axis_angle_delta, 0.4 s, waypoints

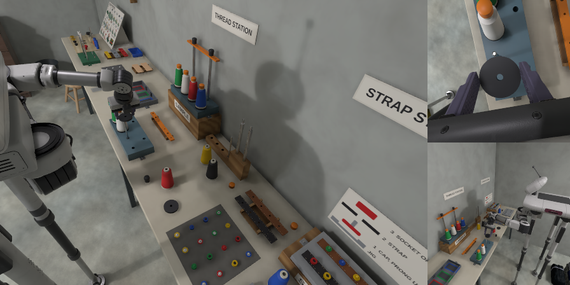R 521 328 203, 1 43 -90, 100 -1 1, 56. Base. Camera 345 -571 830, 45 60 -67, 84 -54 8

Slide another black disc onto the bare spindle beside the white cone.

position: -0.3 3.2 -1.0; rotation: -0.26 0.94 0.24 0.6; gripper: 4.6
base: 0.0 0.0 0.0
